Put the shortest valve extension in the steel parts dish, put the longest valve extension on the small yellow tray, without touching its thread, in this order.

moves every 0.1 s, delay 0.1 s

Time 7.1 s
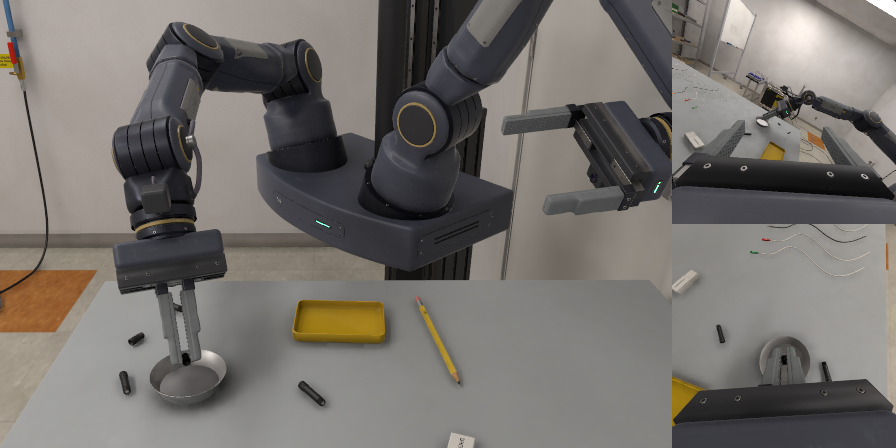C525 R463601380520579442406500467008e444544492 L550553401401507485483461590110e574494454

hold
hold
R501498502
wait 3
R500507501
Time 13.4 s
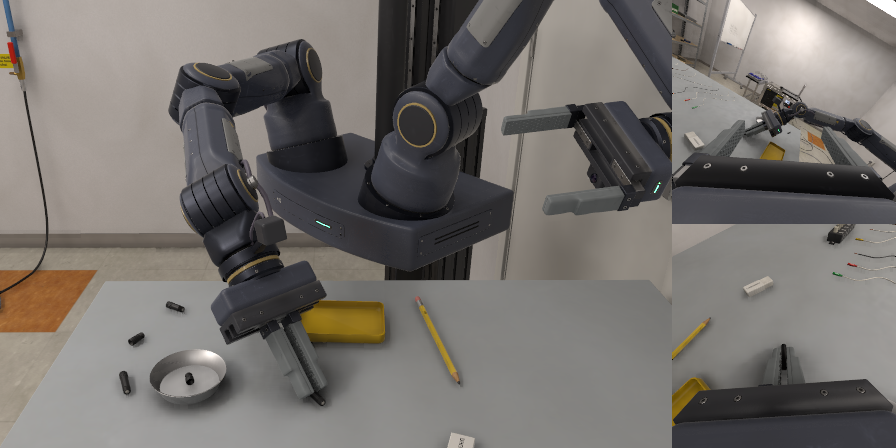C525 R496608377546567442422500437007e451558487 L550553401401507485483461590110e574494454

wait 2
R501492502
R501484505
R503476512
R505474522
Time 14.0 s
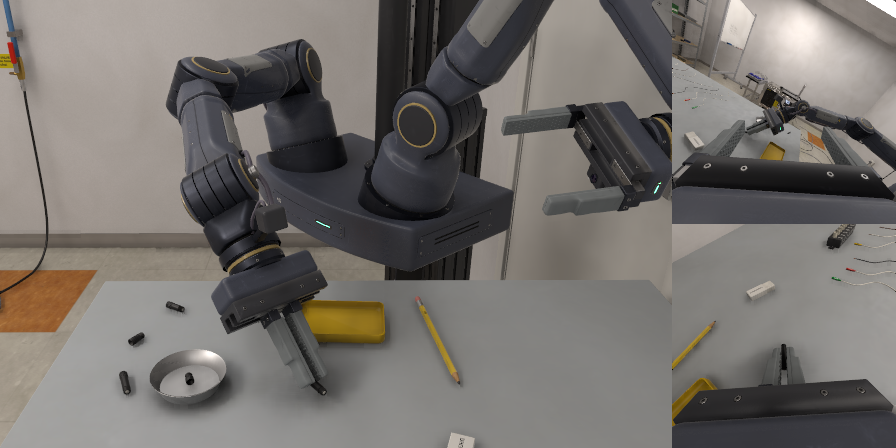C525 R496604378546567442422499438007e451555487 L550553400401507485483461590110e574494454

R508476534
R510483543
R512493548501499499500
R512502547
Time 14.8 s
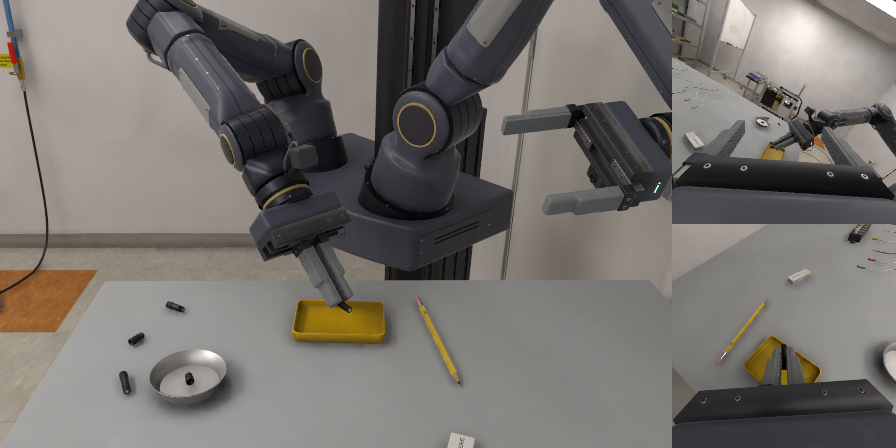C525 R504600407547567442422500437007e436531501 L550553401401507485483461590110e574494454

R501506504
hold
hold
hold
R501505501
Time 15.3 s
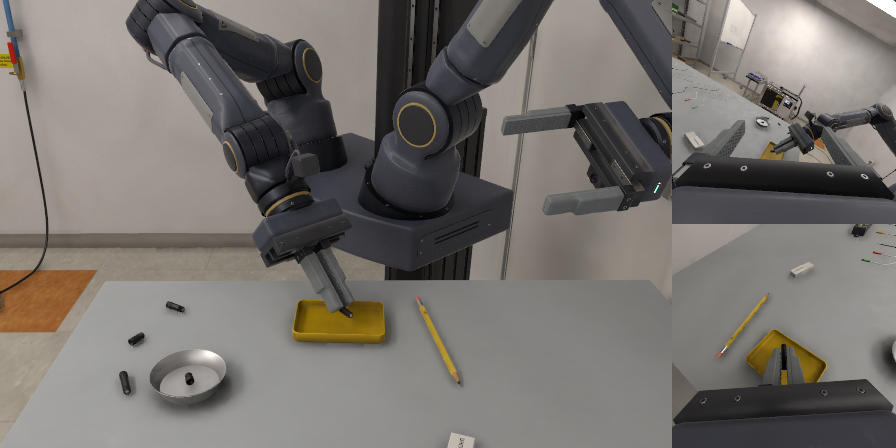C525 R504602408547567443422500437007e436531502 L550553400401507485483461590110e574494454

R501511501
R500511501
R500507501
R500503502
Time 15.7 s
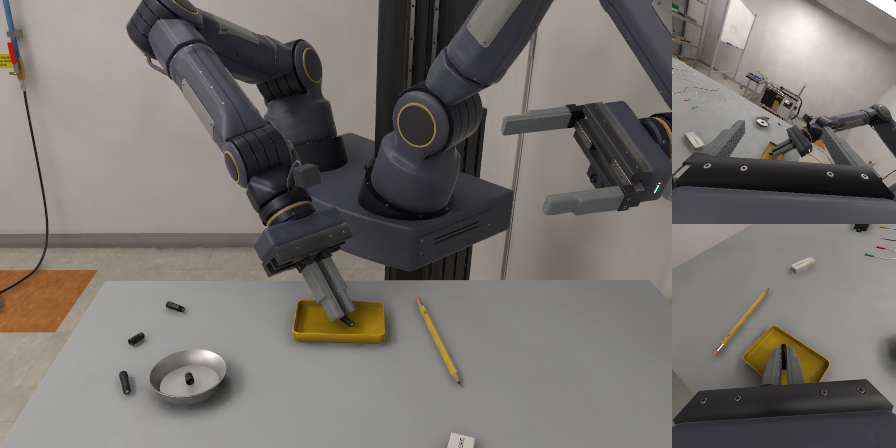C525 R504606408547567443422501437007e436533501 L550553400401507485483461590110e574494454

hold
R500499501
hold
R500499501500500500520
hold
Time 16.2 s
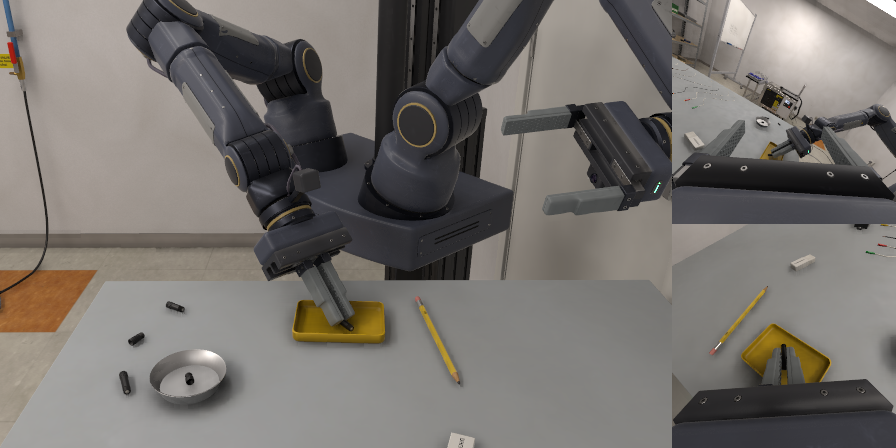C525 R504607408547567443422500437007e436533500 L550553401401507485483461590110e574494454

hold
hold
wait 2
R500498501
R500492502
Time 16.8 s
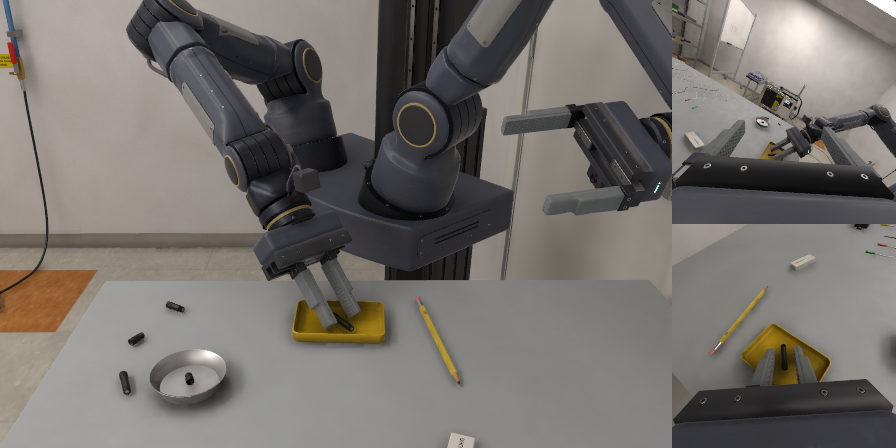C525 R504607408547567443422501437027e436533500 L550553401401507485483461590110e574494454

R499484503
R498474505
R497467509499500500540
R495463515499500500540
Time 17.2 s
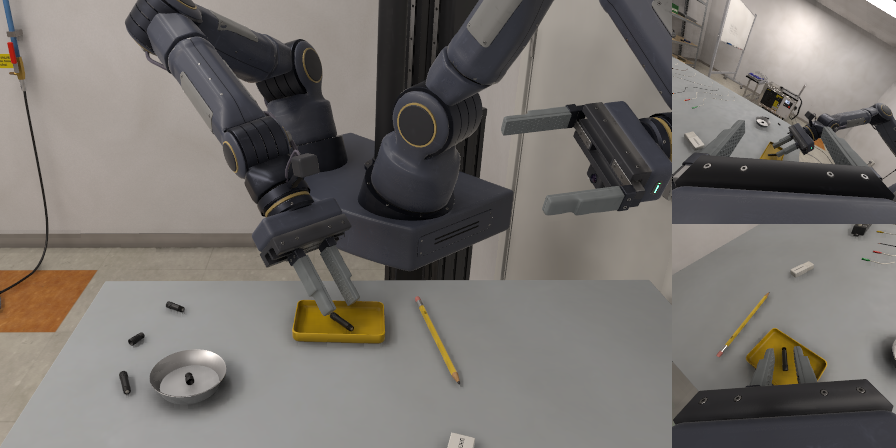C525 R504601409547567442422501437027e435530502 L550553400401507485483461590110e574494454

R492462520500500500540e493474522
R489465525500500500540
R488469529500499500540
R489478527500499500540
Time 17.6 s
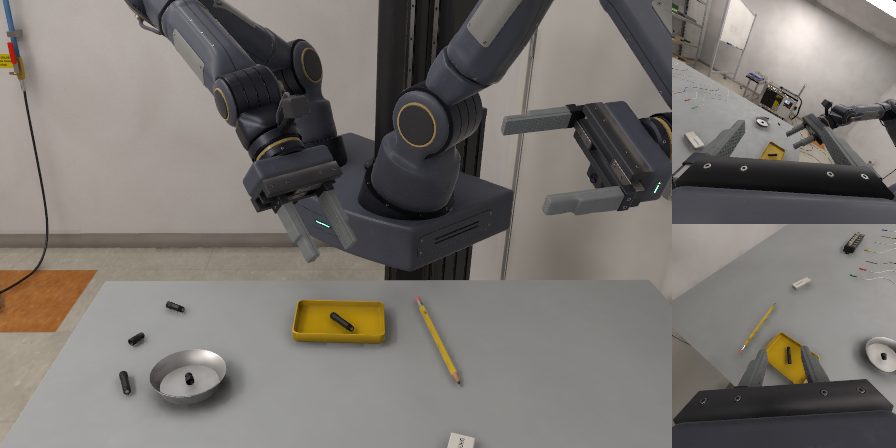C525 R500585417547566442422500437054e432519512 L550553401401507485483461590110e574494454

R491483522500500500540
R495492513501500500540
R499497505501500500540
R500499501500500500533
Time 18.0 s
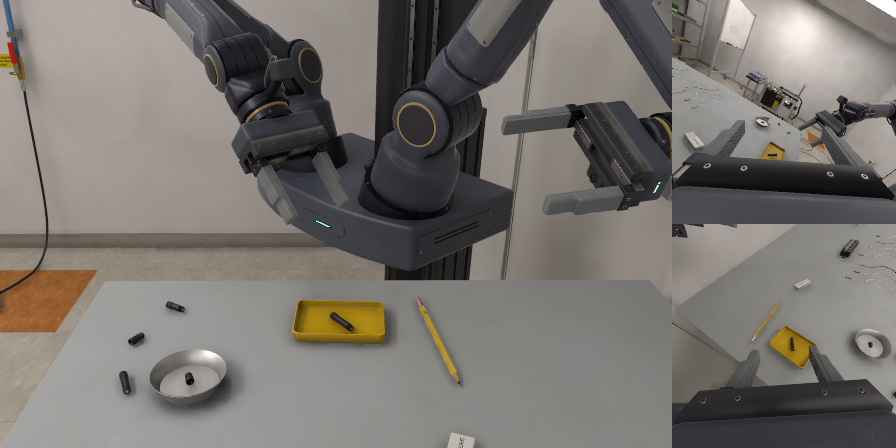C525 R497578426547567442422500437077e427514521 L550553401401507485483461590110e574494454

R500499501
hold
hold
hold
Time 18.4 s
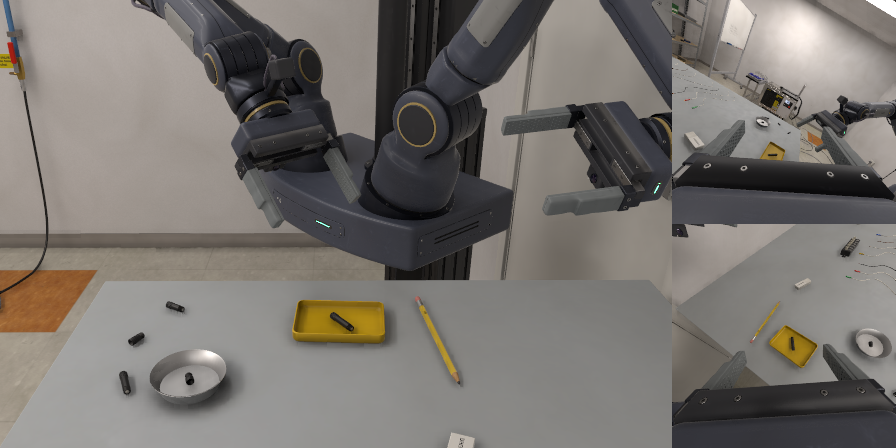C525 R496578425547567442422500437110e427514521 L550553401401507485483461590110e574494454

hold
hold
hold
hold
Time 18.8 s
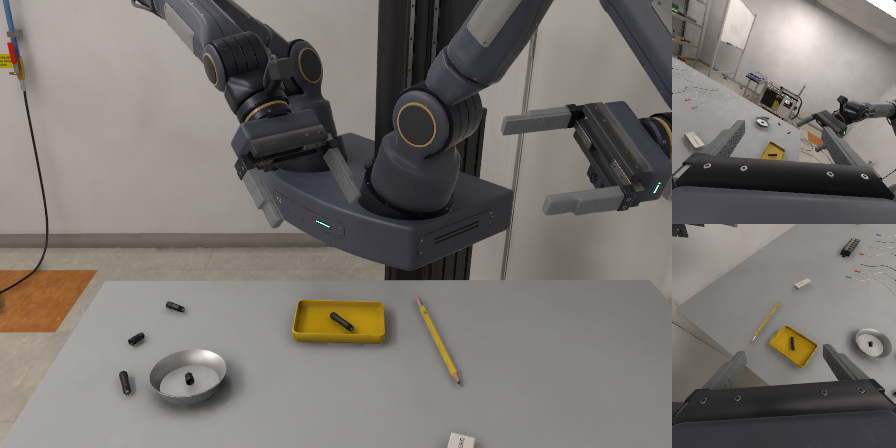C525 R496578425547567442422500437110e427514521 L550553401401507485483461590110e574494454

hold
hold
hold
hold
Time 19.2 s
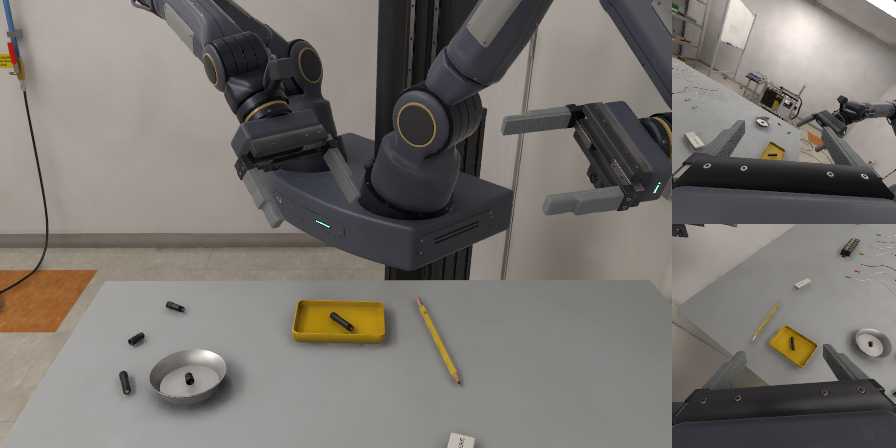C525 R496578425547567442422500437110e427514521 L550553401401507485483461590110e574494454

done
